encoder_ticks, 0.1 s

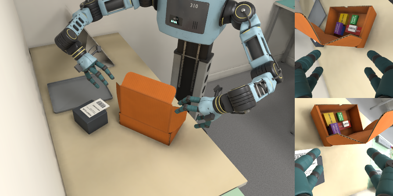R joints 66 51 -67 81 116 -79 -53, 514 -174 233, -11 68 -73, 28 72 63, 84, tips 19 -51 131, 19 50 131, -19 50 131, -19 -50 131. L joints 42 41 -25 81 93 -99 -51, 509 211 233, -9 -68 -73, -29 72 -63, 84, tips 18 50 131, 19 -50 131, -19 -50 131, -19 49 131. Torso joints 753. Base. Camera 1157 382 858, -67 -36 -65, -50 87 3
2800,2631,1289,2967,3373,1145,1439,84,19,-51,131,19,50,131,-19,50,131,-19,-50,131,2528,2515,1758,2969,3112,922,1464,84,18,50,131,19,-50,131,-19,-50,131,-19,49,131,753,0,0,2048

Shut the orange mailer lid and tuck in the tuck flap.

2801,2626,1288,2967,3370,1148,1443,85,19,-51,130,19,50,131,-19,50,131,-19,-50,131,2535,2508,1752,2965,3106,922,1467,84,18,51,131,19,-50,131,-19,-50,131,-19,50,131,753,0,0,2048
